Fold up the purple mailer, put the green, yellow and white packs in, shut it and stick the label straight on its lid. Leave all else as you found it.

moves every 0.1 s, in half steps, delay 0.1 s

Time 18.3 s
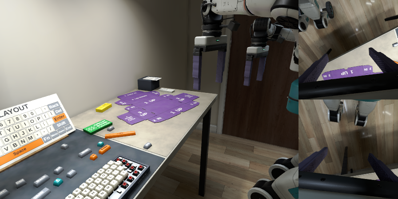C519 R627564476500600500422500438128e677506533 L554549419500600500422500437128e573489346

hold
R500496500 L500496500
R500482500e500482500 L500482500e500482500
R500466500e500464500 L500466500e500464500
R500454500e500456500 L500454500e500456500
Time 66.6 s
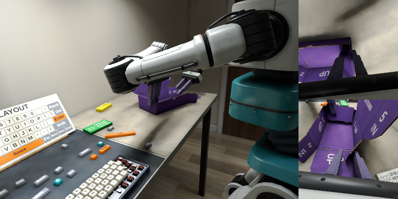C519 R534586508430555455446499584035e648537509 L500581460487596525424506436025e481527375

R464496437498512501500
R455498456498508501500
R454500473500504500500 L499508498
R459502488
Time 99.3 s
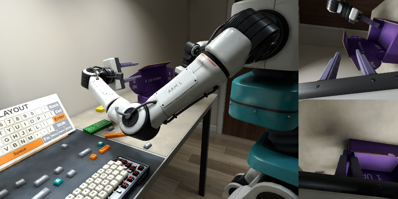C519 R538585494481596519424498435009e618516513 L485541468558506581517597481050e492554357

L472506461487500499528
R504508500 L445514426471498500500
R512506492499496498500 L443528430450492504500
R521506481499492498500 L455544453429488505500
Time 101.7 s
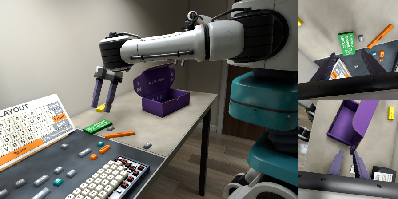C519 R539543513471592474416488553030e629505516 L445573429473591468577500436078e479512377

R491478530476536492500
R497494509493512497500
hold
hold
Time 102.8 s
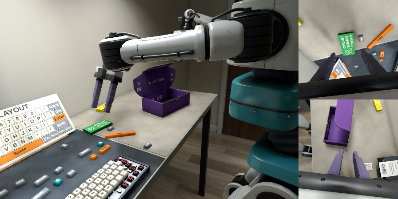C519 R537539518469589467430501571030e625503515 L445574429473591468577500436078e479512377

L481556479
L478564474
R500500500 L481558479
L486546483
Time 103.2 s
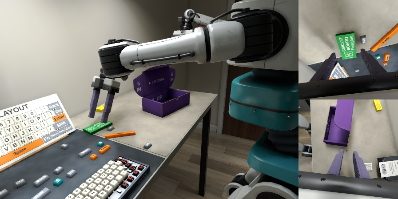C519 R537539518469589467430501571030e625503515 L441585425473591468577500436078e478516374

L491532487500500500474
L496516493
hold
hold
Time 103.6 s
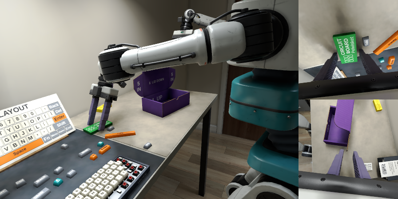C519 R537539518469589467429501571030e625503515 L440591422473591468577500436057e478519373

hold
hold
L498496501500500500497
L502482503
L504462507
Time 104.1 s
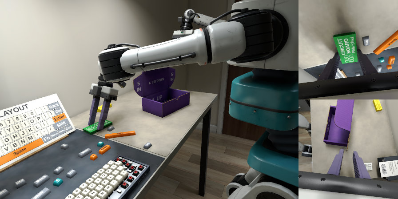C519 R537539518469589467430501571030e625503515 L439590422473591468577500436054e478519373

L504446507
L507436507
L507430507
L505432508
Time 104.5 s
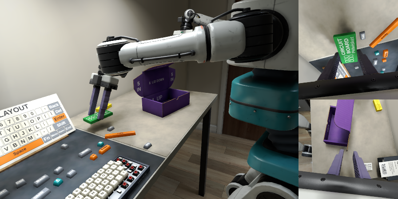C519 R537539518469589467429501571030e625503515 L441577424473591468577500436054e478514373

L505458504
hold
L500500500
hold
L508500505500504500500
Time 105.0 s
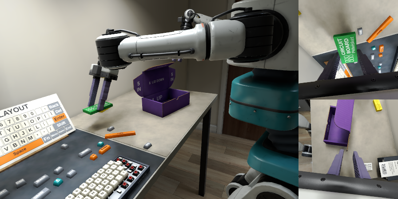C519 R537539518469589467429501571030e625503515 L441570425473591468577500436054e478510374

L546500523503524493500e497486485
L587498539506546487500e495482482
L606496546506556487500
L610498548506558487500
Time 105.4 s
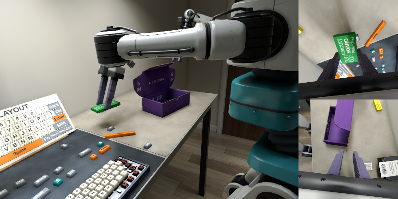C519 R537540518469589467429501571030e625504515 L452570429472593475564498423054e477508371

L611498550505558490500
L611496550506558491500
L609496551506560494500
L607496552505560497500
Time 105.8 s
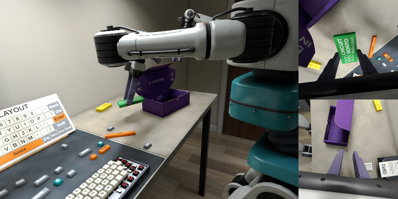C519 R537539518469589467429501571030e625504515 L476569440471595492524499403054e477508372

L605498556506560501500
L601498564505560504500
L589498578504562507500
L574500593505564508500
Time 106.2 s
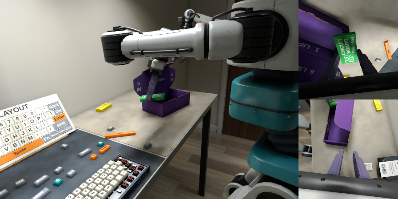C519 R537539518469589467429501571030e625504515 L500568452470595509477502403054e480508382

L559504602505562511500
L544512605504556514500
L526536576504538509500
L512560540503520505500
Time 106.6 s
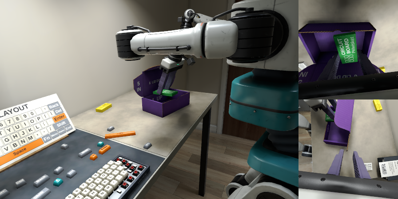C519 R537539518469589467429501571030e625504515 L514570473470592526435501424054e487508397

L501572513
L498572501
L500558500
L500538500502500499518
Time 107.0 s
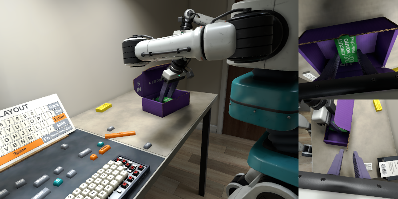C519 R537539518469589467429501571030e625504515 L516584478471591530428500430054e490515399

L499518498
L499506498
hold
hold
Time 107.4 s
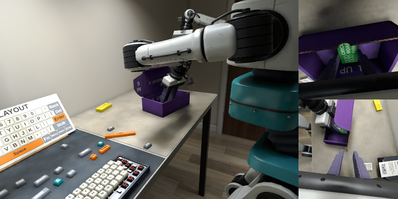C519 R537539518469589467429501571030e625504515 L516590478471591531428501430054e490518399

hold
hold
hold
hold
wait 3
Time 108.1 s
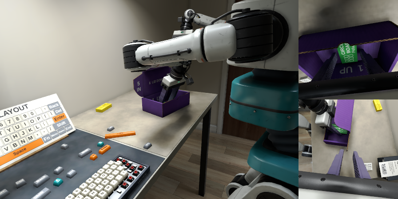C519 R537539518469589467430501571030e625504515 L516590478471591531428501430072e490518399

L500498500
hold
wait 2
L515454486
L527410468500498500538
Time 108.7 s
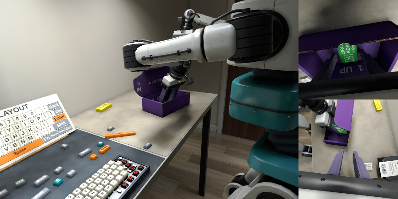C519 R537539518469589467430501571030e625504515 L516589478471591531428501430072e490518399

L518402450503486498500
L496418438509470492500
L464450426516448487500
L438478416521432484500
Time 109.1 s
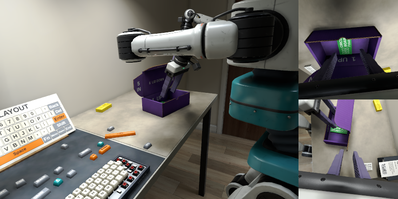C519 R537539518469589467429501571030e625504515 L519570468470590531437506423074e486509394

L427490414524426485500
L426492412525426484500
L426492412525426484500
L426492415526426485500
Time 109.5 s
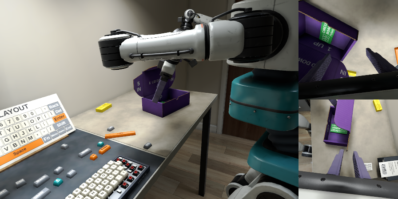C519 R537539518469589467429501571030e625504515 L504566450465589530487527405110e477511373

L427492416528428484500
L426490419529428486500
L426492429529428486500
L426494448532428487500
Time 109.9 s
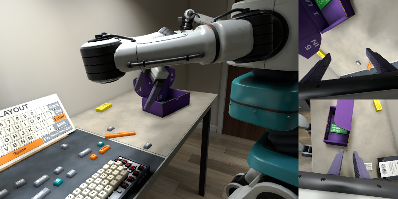C519 R537539518469589467429501571030e625504515 L486564431460587528543544421110e476513348

L424494475532428487500
L423496502532430487500
L420498531533430488500
L422498556536430489500
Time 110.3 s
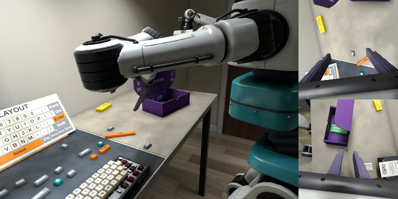C519 R537539518469589467430501571030e625504515 L469563425456586526580551468110e478514336

L425502572536432489500
L429506582537432491500
L442512587540432491500
L457520595541432490500
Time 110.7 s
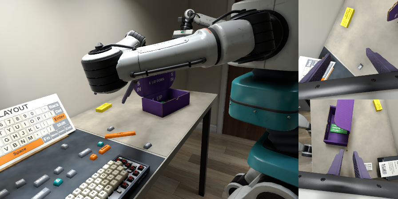C519 R537539518469589467430501571030e625504515 L453564440451584523586543528110e477519351

L471528599542432492500
L484534604541434493500
L490538606542434492500
L496538600541438493500
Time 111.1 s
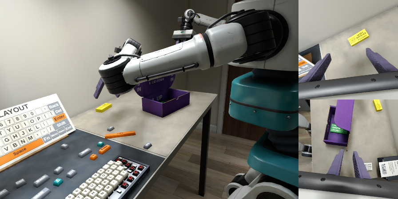C519 R537539518469589468430501571030e625504515 L446570461446582521560519578110e480526373

L502524563525464498500
L504508524510490501500
hold
hold
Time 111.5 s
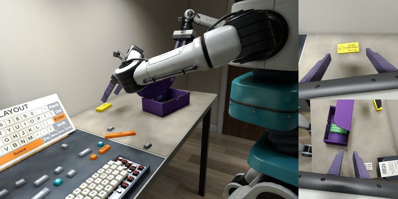C519 R537539518469589467430501571030e625504515 L445575475444580520534500594110e486530387

L501498502
hold
hold
L501498502
hold
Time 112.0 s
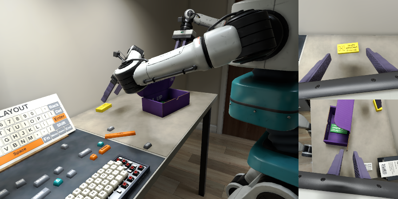C519 R537539518469589467429501571030e625504515 L445575475444580521535500594110e486531387

hold
hold
L477524505500506500500
L457546511500510500500
L455556512500508500500
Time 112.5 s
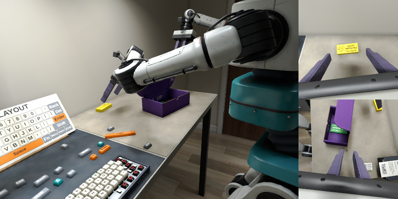C519 R537539518469589467430501571030e625504515 L444577476444580522537500593110e486531387

L464552514
L472542511
L479530509501502502474
L488516503
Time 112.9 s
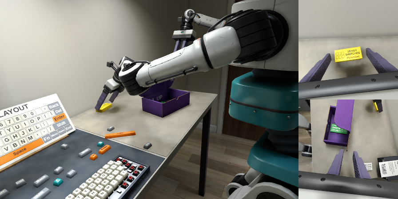C519 R537539518469589467430501571030e625504515 L435588479445580524540500592110e489533390

hold
hold
hold
hold
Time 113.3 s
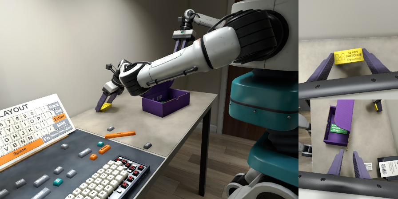C519 R537539518469589467430501571030e625504515 L434590479445579525541500591087e489534390

L500500500500500500497
hold
L501496502
L504482500
L508464497
L511448495
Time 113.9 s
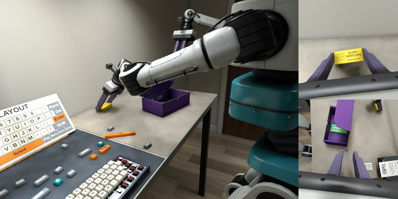C519 R537539518469589467430501571030e625504515 L434588479445580525541500591086e489533390

L513438494
L513432494
L513436494
L507460496
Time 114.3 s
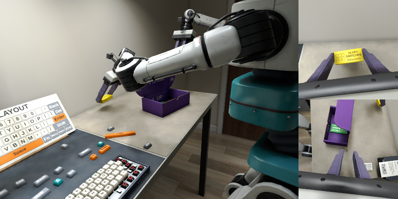C519 R537539518469589467429501571030e625504515 L437575478444579525541500591086e486529388

hold
hold
hold
hold
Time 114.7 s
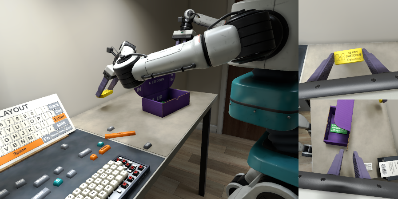C519 R537539518469589467429501571030e625504515 L438570478445580524541500591086e485527387

hold
hold
L500502500
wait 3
R524506525502530492536 L523498452499504498500
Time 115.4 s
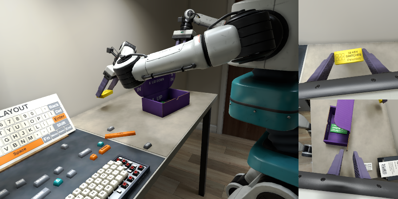C519 R537539518469589467429501571030e625504515 L438570478445579525541500591086e485527387

R543514551506560484500 L545496404499508498500
R529530553507572486500 L552494385500510500500
R499552546508572490500 L553494387499510498500e482498376
R479570542506572494500 L553498390498510497500
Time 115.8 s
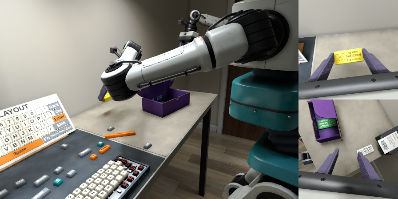C519 R543545528467593485467503594066e633504517 L447569458446579528546500589086e480530369

R468574540506574498500 L559496395499510498500
R466576539504574502500 L578496418499512498500
R461576539504572507500 L597496454499514498500
R461580539505572511500 L604500509497514499500
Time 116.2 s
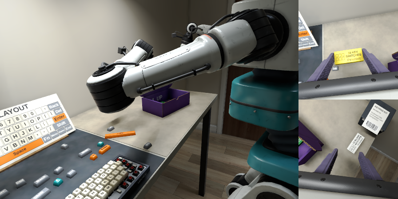C519 R536561537466594508522500598066e632508516 L462568438449580533554500584086e479528345

R463574536504568514500e477528494 L600502555497512499500
R476544522504542509500e485514495 L596500578499512498500
R493512507 L595500584499512498500e506514613
R500498500501502502500 L595500584500510500500e505484614
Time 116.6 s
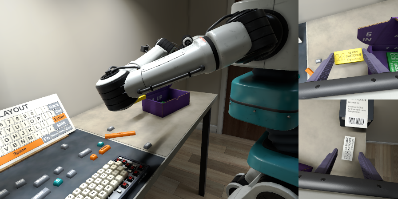C519 R530574543466591524558500582066e627514515 L484568450453580537562500578086e480532358

L593498585502510499500e508462612
L592500583502512499500e517458608
L591504582500512500500e524454604
L580518572500510500500e532476586
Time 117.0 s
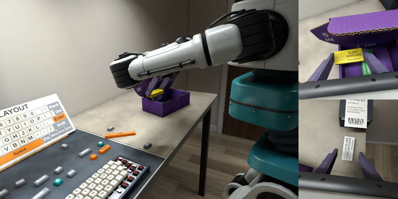C519 R530574543466591525558500581066e628514515 L505568468456580541568500573086e483526383

L563536557502508499500e535508561
L537560531
L511572510
L500560500
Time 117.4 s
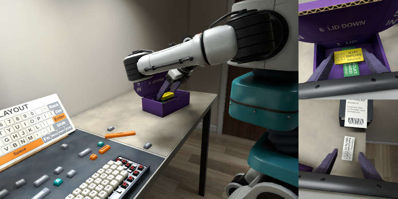C519 R530574543466591525558500581066e628514515 L517578478458580543571500570086e491526397

L499542498500502500518
L499522498
hold
hold
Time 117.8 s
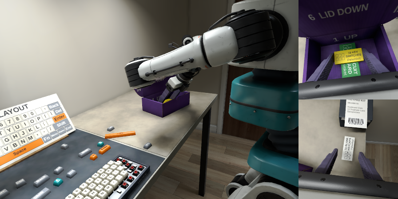C519 R530574543466591525558500582066e628514515 L517586478458580543572500569086e492531396

hold
hold
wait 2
R489528509 L520460480e494474506
R478556517 L539420458500502500460e489442512
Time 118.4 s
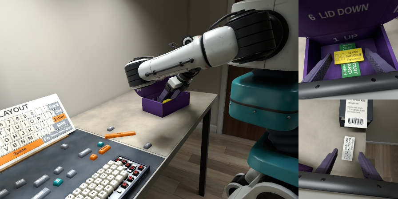C519 R530574543466591525558500582066e628514515 L517586478458580543572500569104e491531396

R475564516 L527406449493512500460e478434495
R478558517 L498412449484526498460e464436463
R482546512 L460428452476546496500
R487532509501498502474 L430440457472562494460
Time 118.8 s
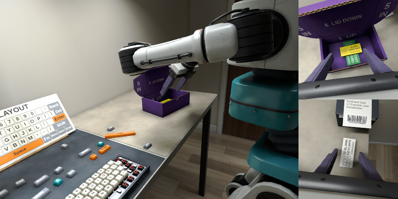C519 R526586547466591524558500582066e621519513 L521567467463582543579503561083e486518393

R492516503 L420444461476570492466
R498504501500500500500 L419446464480570491500
L421446466486570493500
L421446466490572492500
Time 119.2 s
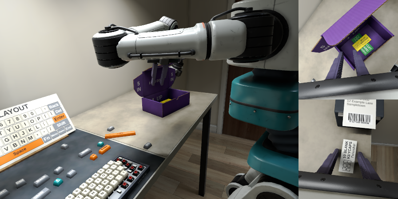C519 R524591548466591524557500582049e619521512 L504555459488591540599507515030e476508368

L420448468495574492500
L422450475500576493500
L431462497505572492500
L440478525509564492500
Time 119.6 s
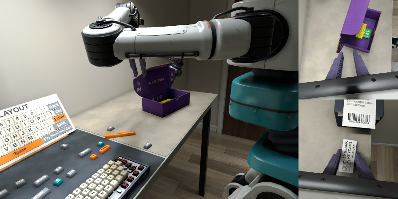C519 R524591548466591524557500582043e619521512 L486543453515592535592500460030e475505358

R500496500 L452488536509554492500
R503480498 L472496523505532497500
R505460497 L493500507
R508444495
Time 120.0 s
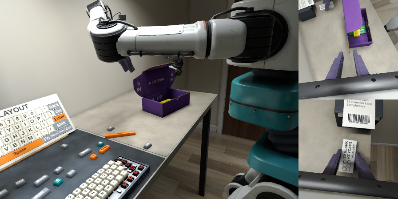C519 R524589548466591524557500582043e620520513 L476539458535589531570498428030e477504371

R508436495
R508430495
R508434495
R505460497
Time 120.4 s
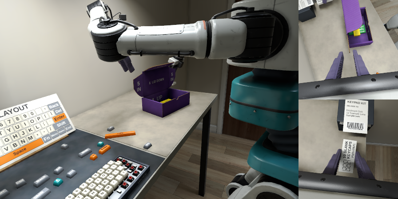C519 R526575547466591524557500582043e622514514 L476539458534589531569498428030e477504371

hold
R500502500
hold
hold
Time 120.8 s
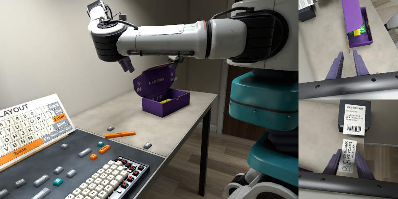C519 R526570546466591524557500582043e623512515 L476539458534589531570498428030e477504371

R505500492
R528498458500502500500
R557496423500506500500
R570496405500506500500
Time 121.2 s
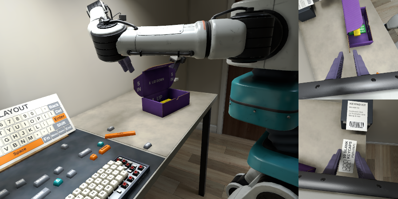C519 R530570540466591525558500581043e626512515 L476539458534589531570498428030e477504371

R568496403500506500500
R567496402499506498500e545490504
R564496399499506498500
R541496395497506499500
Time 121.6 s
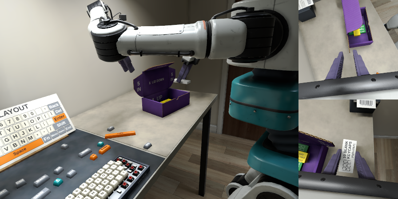C519 R545569518467590527562499578043e640512517 L476539458534589531569498428030e477504371

R513500391497506499500
R471500400499508498500
R434500412499508498500
R412502423499506498500e373500470
